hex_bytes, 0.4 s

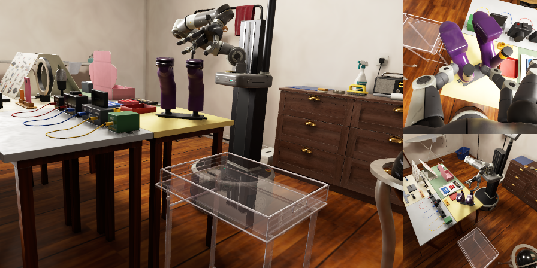R -6 -33 1591, -41 71 -58, -83 -3 56, 50, tips 0 -38 176, 30 124 157, 0 35 178, -30 124 157. Base. Camera 1017, 1 23 97, 100 -6 0

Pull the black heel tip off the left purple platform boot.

7227EF96580D807813AF6800800800800800800800800800800800800800800800
